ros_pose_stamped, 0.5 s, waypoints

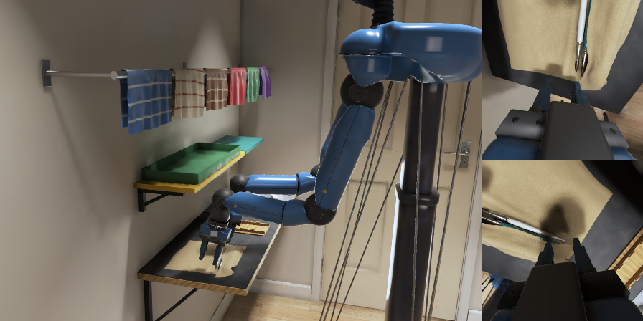R 545 -51 817, 26 -1 -96, 66 -72 19, 40. L 542 143 816, 23 -1 -97, -97 2 -23, 40. Base. Camera 106 1441 1468, 24 -95 -22, -97 -25 2
right_pose: {position: {x: 0.5446, y: -0.0511, z: 0.8174}, orientation: {x: 0.920, y: 0.368, z: 0.121, w: 0.055}}
right_gripper: {position: 0.0404}
left_pose: {position: {x: 0.5417, y: 0.1428, z: 0.8162}, orientation: {x: -0.695, y: 0.709, z: -0.087, w: 0.080}}
left_gripper: {position: 0.0401}
base: {forward: 0.0000, left: 0.0000, turn_left: 0.000}

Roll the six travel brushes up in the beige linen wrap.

right_pose: {position: {x: 0.5366, y: -0.0517, z: 0.8116}, orientation: {x: 0.974, y: 0.208, z: 0.081, w: 0.028}}
right_gripper: {position: 0.0434}
left_pose: {position: {x: 0.5247, y: 0.1489, z: 0.8093}, orientation: {x: -0.698, y: 0.713, z: -0.049, w: 0.046}}
